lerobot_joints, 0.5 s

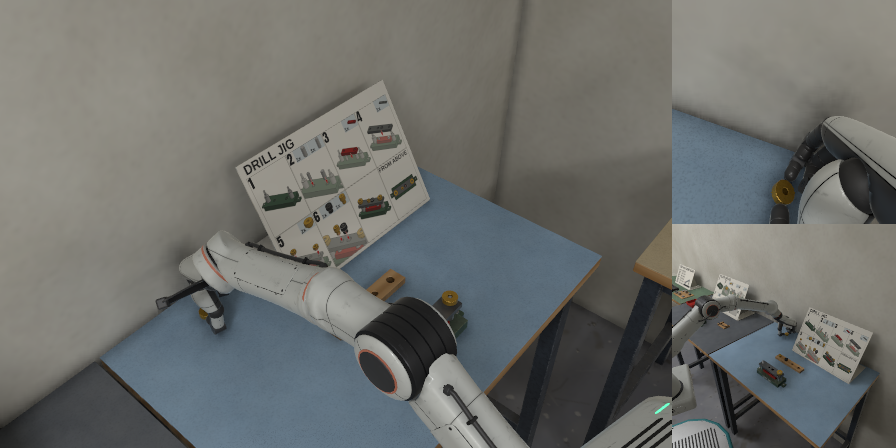R joints -16 52 61 -28 37 19, 864 215 4, 0 0 -100, 100 0 0, 18, tips 24 39 155, 24 95 156, 9 62 105, -14 57 94, -31 56 85. Torso joints 472. Base. Camera -98 388 1082, 67 -32 -67, -47 -88 -4
{"j1.pos": -16.1, "j2.pos": 51.6, "j3.pos": 61.5, "j4.pos": -28.1, "j5.pos": 37.2, "j6.pos": 19.4, "grip.pos": 13, "thumb_x.pos": 23.7, "thumb_y.pos": 39.0, "thumb_z.pos": 154.6, "index_x.pos": 24.0, "index_y.pos": 95.1, "index_z.pos": 156.2, "middle_x.pos": 9.2, "middle_y.pos": 61.9, "middle_z.pos": 105.3, "ring_x.pos": -14.0, "ring_y.pos": 56.8, "ring_z.pos": 94.0, "little_x.pos": -30.5, "little_y.pos": 55.9, "little_z.pos": 84.6, "t1.pos": 472.0, "forward.pos": 0.0, "left.pos": 0.0, "turn_left.pos": 0.0}

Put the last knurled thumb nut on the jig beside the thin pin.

{"j1.pos": -16.1, "j2.pos": 52.0, "j3.pos": 61.7, "j4.pos": -28.3, "j5.pos": 36.5, "j6.pos": 20.0, "grip.pos": 8, "thumb_x.pos": 24.8, "thumb_y.pos": 41.5, "thumb_z.pos": 154.6, "index_x.pos": 24.7, "index_y.pos": 87.0, "index_z.pos": 156.2, "middle_x.pos": 9.2, "middle_y.pos": 61.6, "middle_z.pos": 104.7, "ring_x.pos": -14.1, "ring_y.pos": 56.9, "ring_z.pos": 94.1, "little_x.pos": -30.2, "little_y.pos": 55.9, "little_z.pos": 84.7, "t1.pos": 472.1, "forward.pos": -0.1, "left.pos": 0.0, "turn_left.pos": 0.0}
